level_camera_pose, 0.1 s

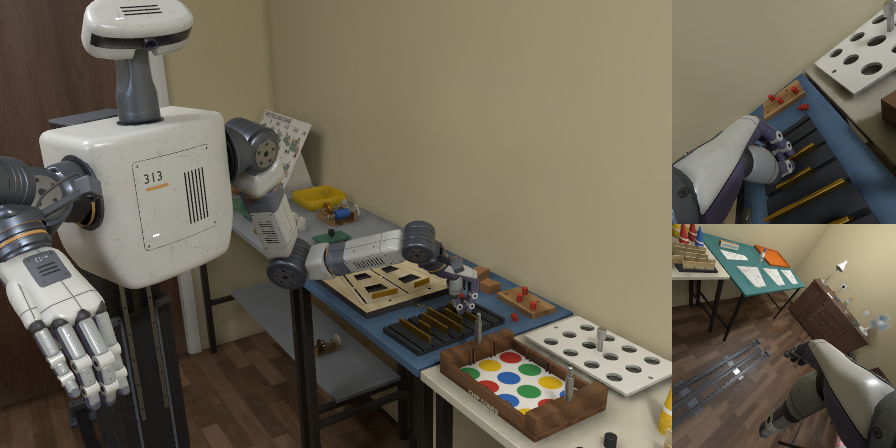R -290 382 634, 0 100 0, 76 0 -65, 96, tips 15 -12 123, 21 106 124, 4 106 125, -13 107 122, -28 104 102. L 258 719 1388, 5 100 4, -85 6 -53, 0, tips 15 -38 125, 24 -53 126, 7 -54 126, -10 -40 66, -21 -39 59. Base. Camera 751, -2 34 94, 100 5 0
R428596409500600500576500435096t500500500i500500500m500500500r500500500l500500500 L565680597505600504415506447000t500500500i500500500m500500500r500500500l500500500 B500500500

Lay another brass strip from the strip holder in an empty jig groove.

Lt509450463i493524485m497525482r500500497l501500497
